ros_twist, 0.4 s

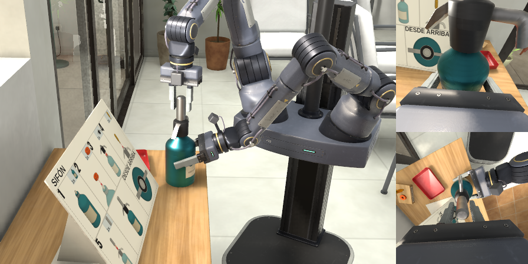R 439 -269 251, 0 1 -100, -19 98 1, 37. L 443 -274 83, 47 -80 -38, -86 -50 0, 89. Base. Camera 1546 359 773, -80 -41 -43, -47 88 3

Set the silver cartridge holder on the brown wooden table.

right_twist: {linear: {x: 0.000, y: 0.000, z: 0.000}, angular: {x: 0.00, y: 0.00, z: 0.00}}
right_gripper: {position: 0.014}
left_twist: {linear: {x: 0.000, y: 0.000, z: 0.000}, angular: {x: 0.00, y: 0.00, z: 0.00}}
left_gripper: {position: 0.078}
cmd_vel: {linear: {x: 0.000, y: 0.000}, angular: {z: 0.000}}
